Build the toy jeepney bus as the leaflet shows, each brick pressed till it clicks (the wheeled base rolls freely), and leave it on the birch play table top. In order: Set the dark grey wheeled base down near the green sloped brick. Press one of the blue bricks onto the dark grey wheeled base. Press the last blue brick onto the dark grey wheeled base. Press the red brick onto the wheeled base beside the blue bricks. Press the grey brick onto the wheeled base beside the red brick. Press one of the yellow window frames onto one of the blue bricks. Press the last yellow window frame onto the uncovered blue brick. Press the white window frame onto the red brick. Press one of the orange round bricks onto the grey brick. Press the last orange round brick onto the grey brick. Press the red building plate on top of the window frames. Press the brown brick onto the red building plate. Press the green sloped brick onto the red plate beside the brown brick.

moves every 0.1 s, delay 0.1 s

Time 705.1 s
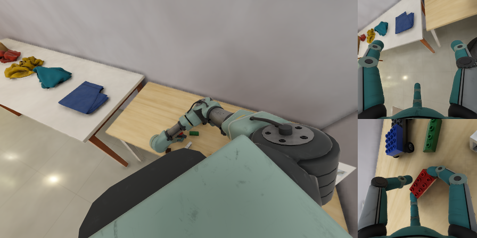C555 R499681351541564565466577445054t500474643i537511646m462511646e531606336 L359566239495566575599511496142t500582647i571459647m429459647e385576150 E468555

R501492500i496510502m504510502
R501486500t500494502i494506501m506506501
R501481499i492505500m508505501
R501477499i491504499m510504499
R501476500i490502499m511502499e496482512
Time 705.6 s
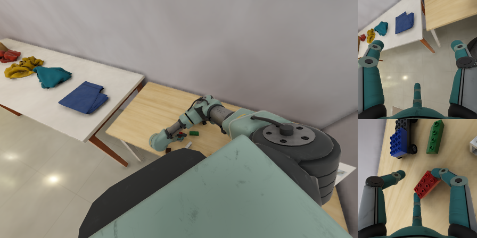C555 R499675351541564565466576445067t500462647i537522648m462522648e531603338 L359566239495566575599511496142t500582647i571459647m429459647e385576150 E468555

R501482500i489500498m512500498
Ri488499498m512498498
Ri487498498m513497498
Ri486497497m514496497
Ri485496497m515495497
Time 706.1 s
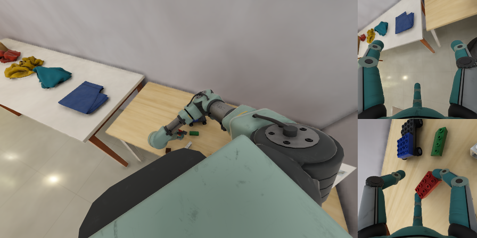C555 R499671351541564565466576445067t500462647i537523648m463523648e530599341 L359566239495566575599511496142t500582647i571459647m429459647e385576150 E468555

R502497500500501500500i485495496m515494496
R505486502500504500500i484495496m516494496e492482509
R509473506501508500500i483495496m517495496e489467517
R512460515501514500500i482496496m518496496e491457521
R514455525501519499500m519496496
